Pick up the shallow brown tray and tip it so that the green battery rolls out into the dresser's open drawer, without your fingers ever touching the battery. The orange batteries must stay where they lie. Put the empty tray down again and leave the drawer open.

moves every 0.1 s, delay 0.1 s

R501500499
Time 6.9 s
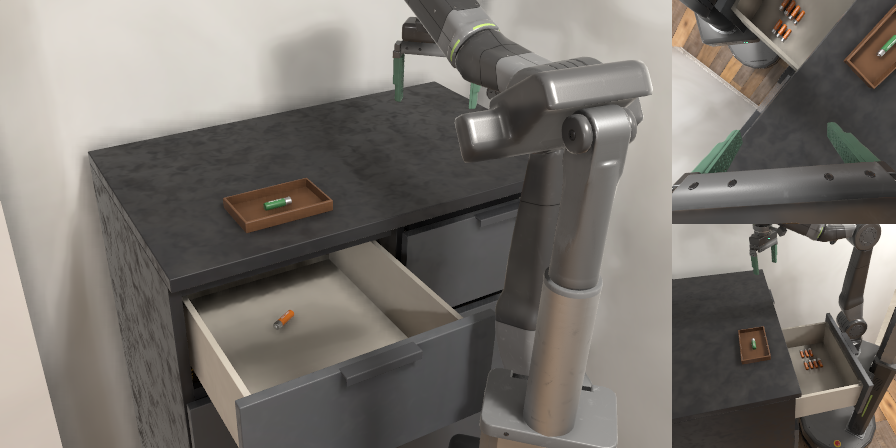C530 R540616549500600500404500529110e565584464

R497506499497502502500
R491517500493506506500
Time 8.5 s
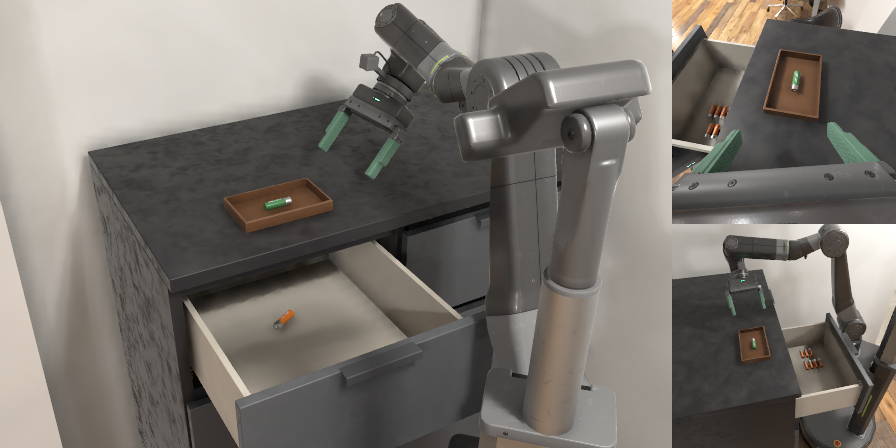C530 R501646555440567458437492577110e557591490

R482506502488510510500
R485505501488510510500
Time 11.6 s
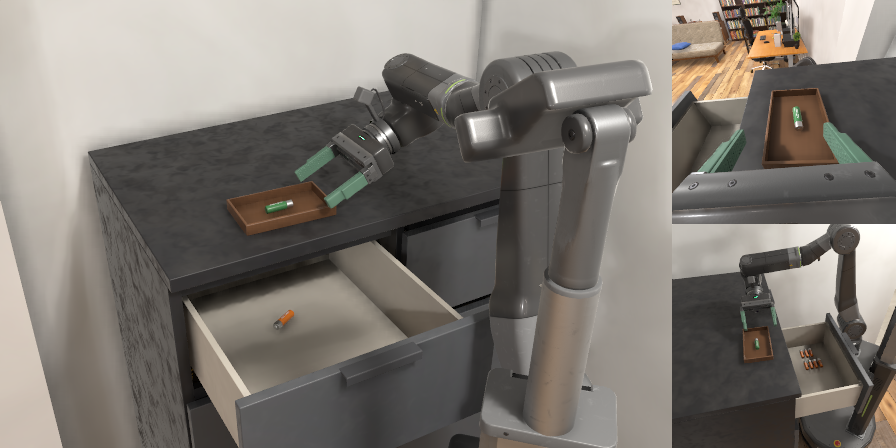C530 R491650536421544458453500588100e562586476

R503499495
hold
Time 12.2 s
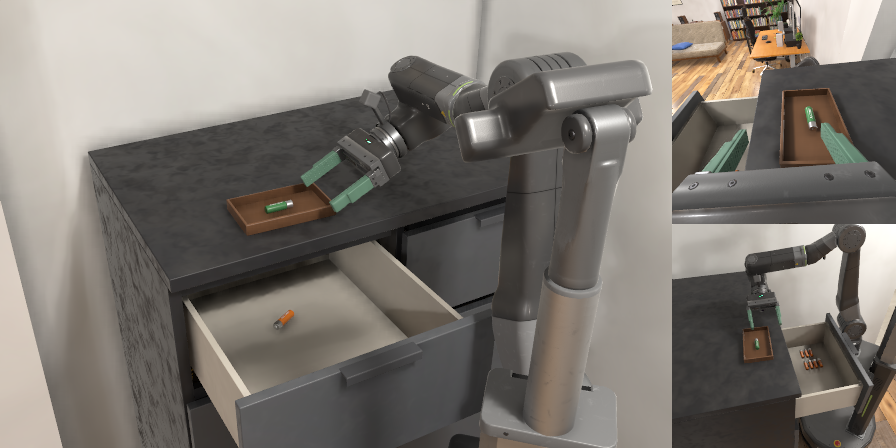C530 R492650533421544457453500588086e562586475

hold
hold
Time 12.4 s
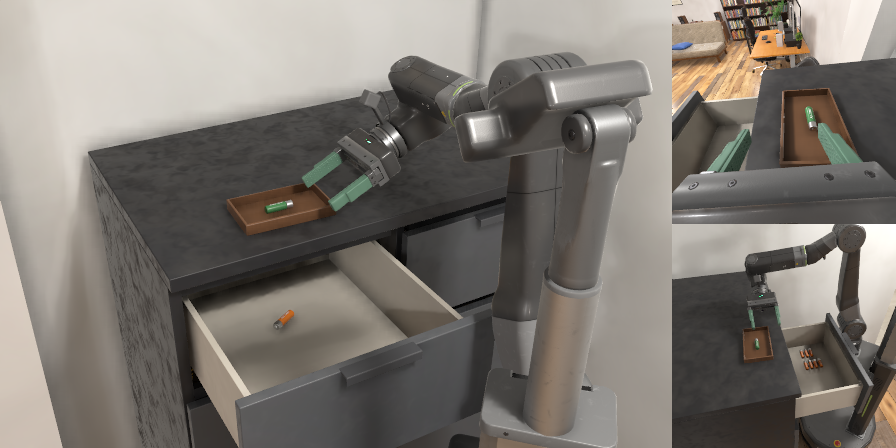C530 R492650533421544457453500588086e562586475

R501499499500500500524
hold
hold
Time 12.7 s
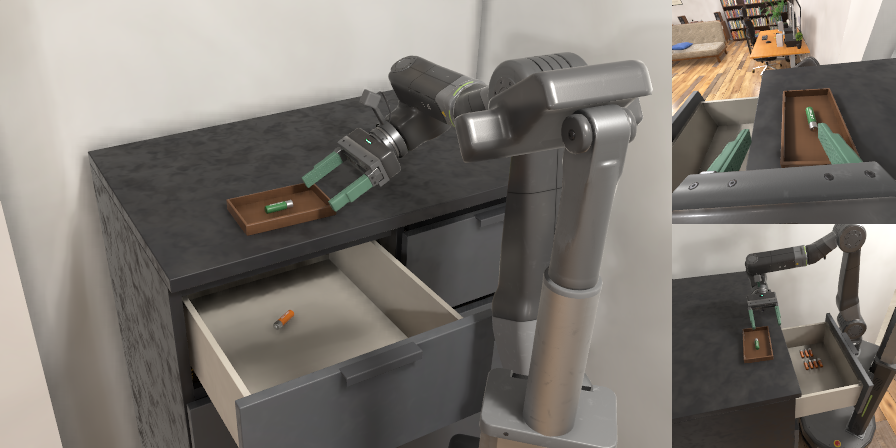C530 R492649533421544457453500588086e562586475

hold
hold
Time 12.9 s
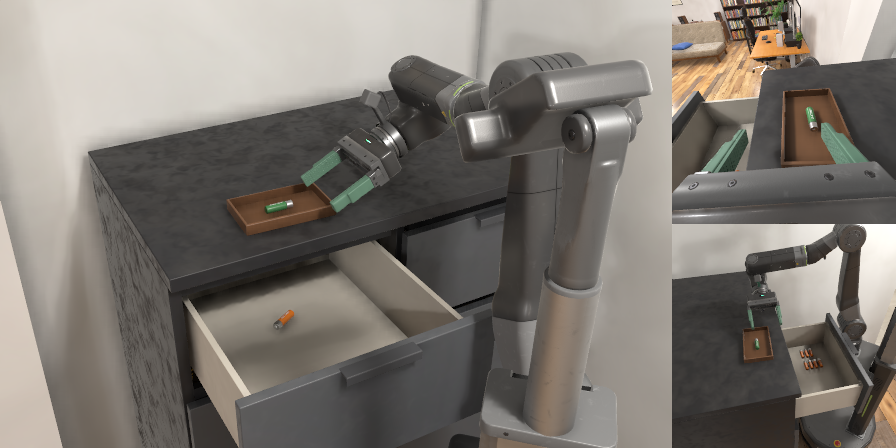C530 R492649533421544457453500588110e562586475

hold
R500500500
R499499504500501500500
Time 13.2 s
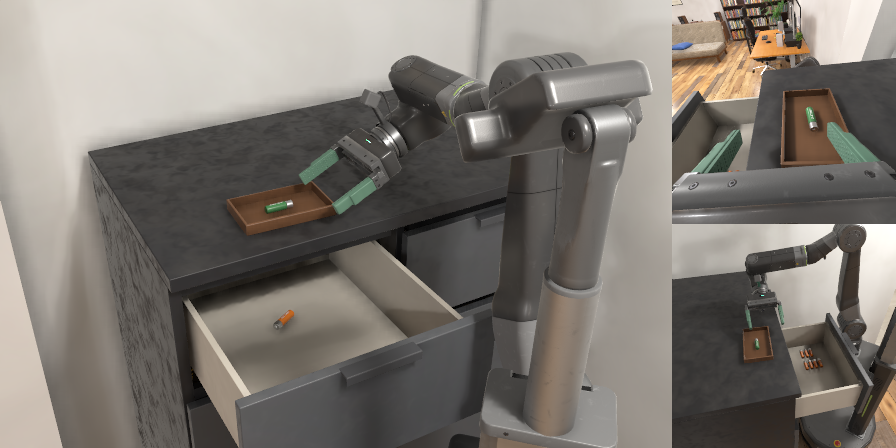C530 R492649533421544457453500588110e562586475

R496498509
R493497515500502500500
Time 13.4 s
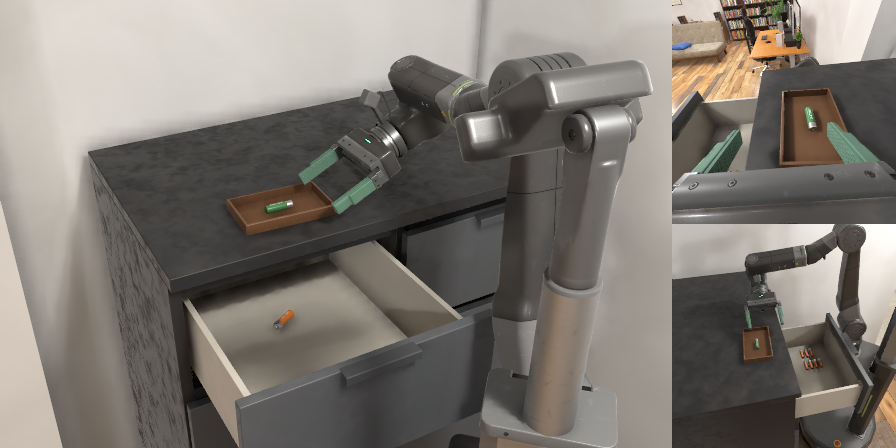C530 R491649534421544458453500588110e562586476

R490497520501503500500
R492502518501503501500
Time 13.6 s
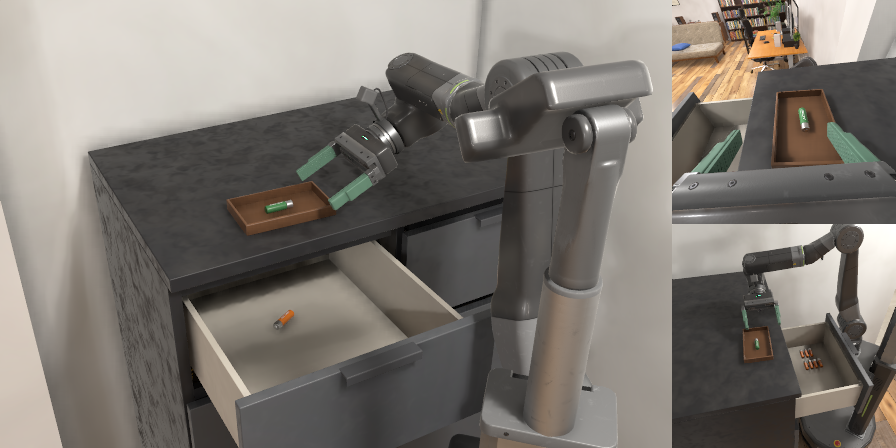C530 R489649538420544459455500589110e560587479

R495508511500502501500
R498512505500502500500
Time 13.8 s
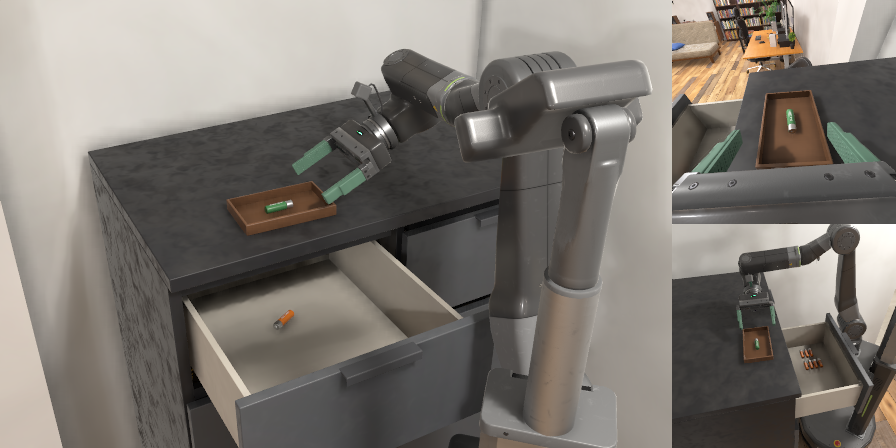C530 R487650542419544461456500590110e559588482

R500515501
R501513499
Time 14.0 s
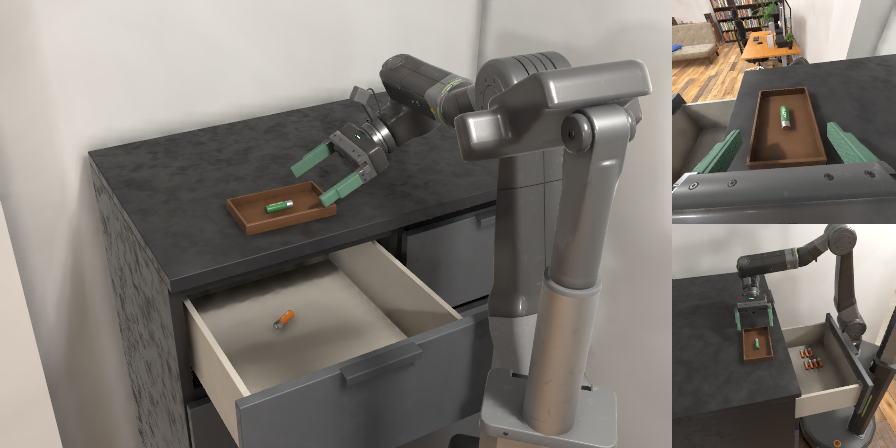C530 R487653543419544462457500591110e559588483

R501509499500500500476
R501505499
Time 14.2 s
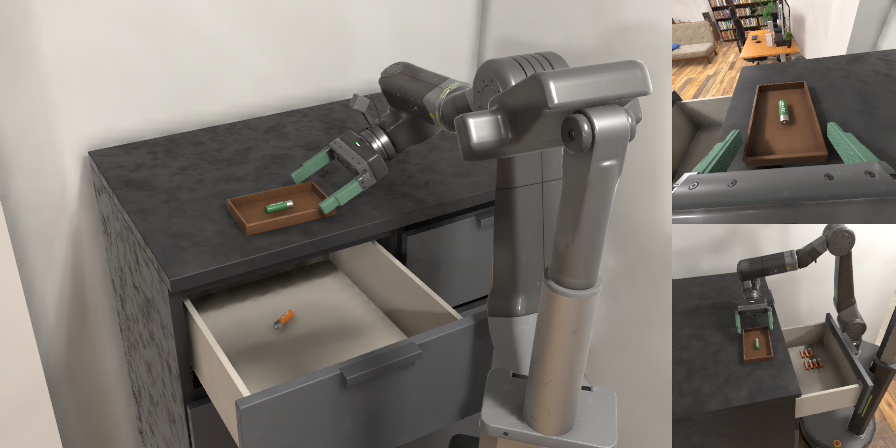C530 R487656543419544462458500591110e559589484

R501503499
hold
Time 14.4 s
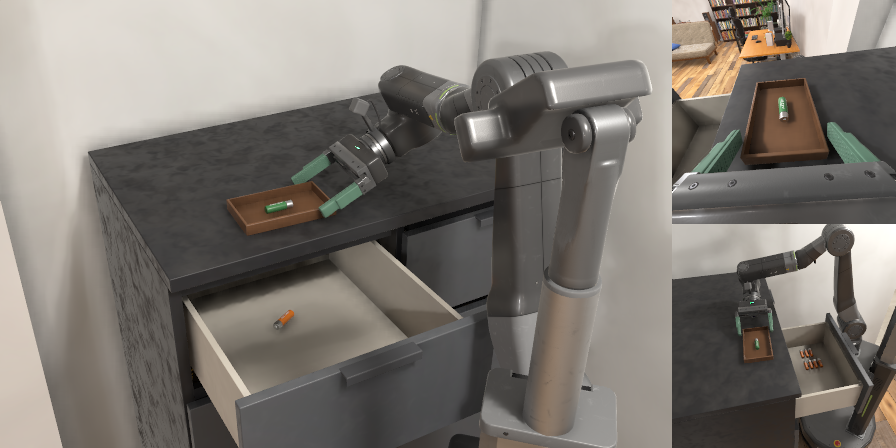C530 R487657543419544462458500591110e558589484

R501500499
hold
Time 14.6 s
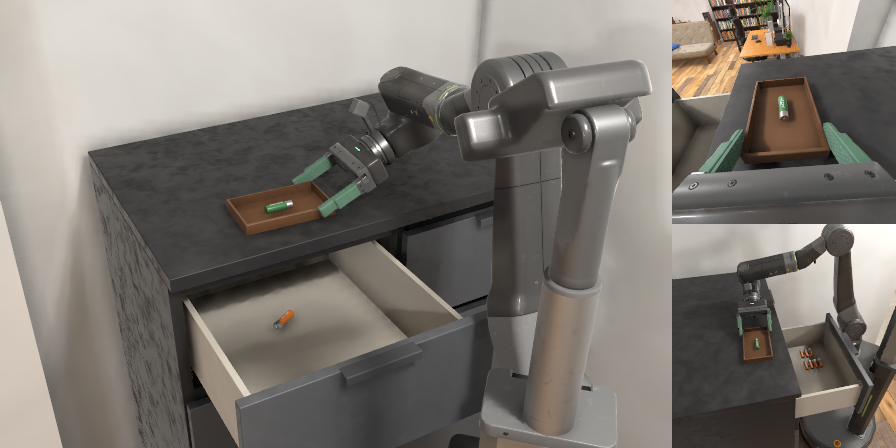C530 R487657543419544462458500591099e558589484

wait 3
R502493497
R503485494
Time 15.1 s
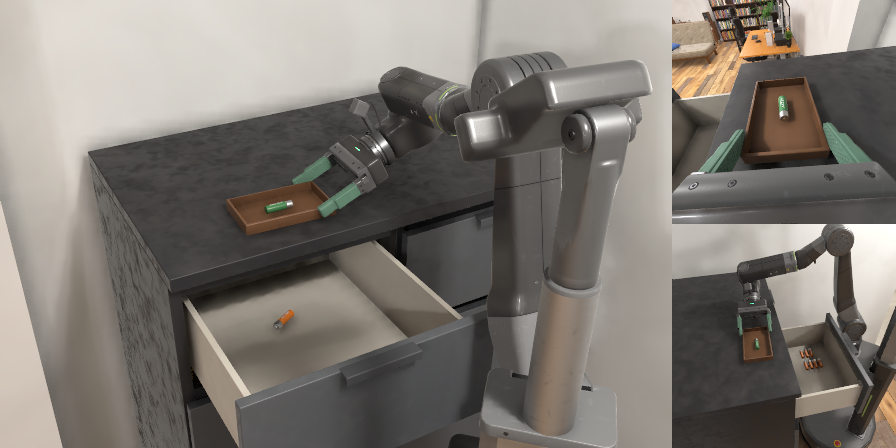C530 R487656543419544462458500591099e559588484

R507482487
R511484481
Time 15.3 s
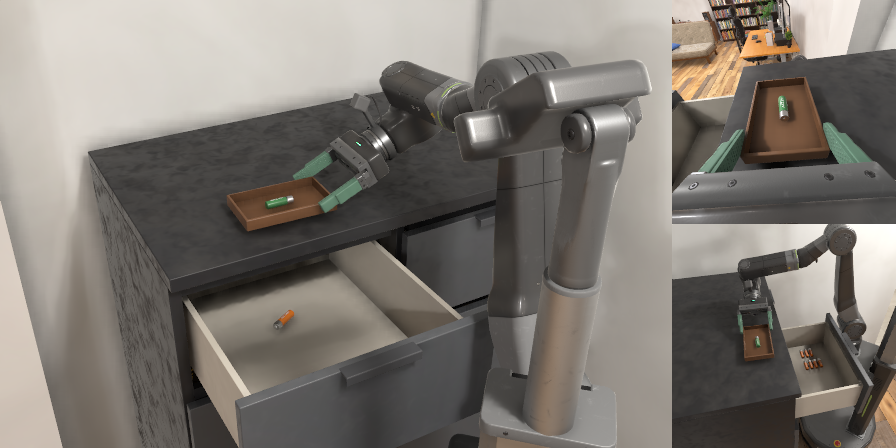C530 R488652541419544462458500591099e560587480

R513489478
R511494479
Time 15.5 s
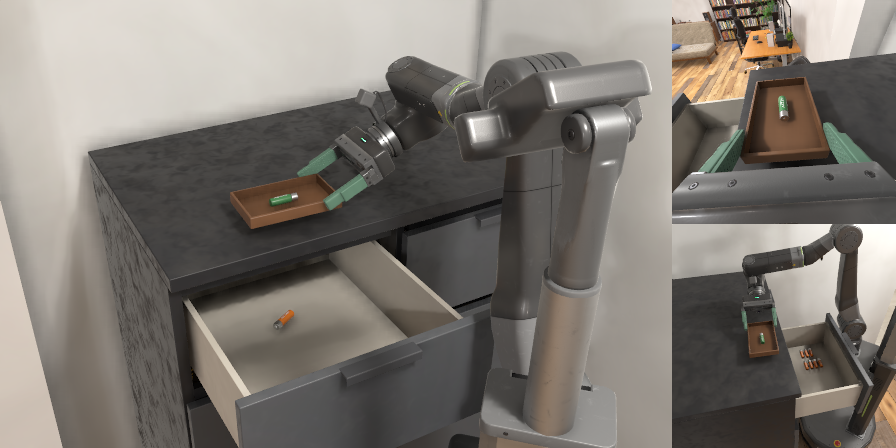C530 R491650536419544462458500591099e562586475

R507498487
hold
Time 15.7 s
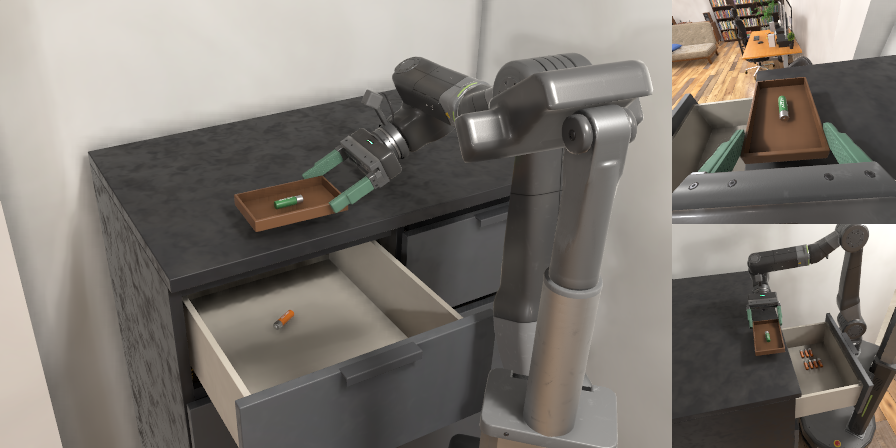C530 R492649533419544462458500591099e563585472

hold
hold
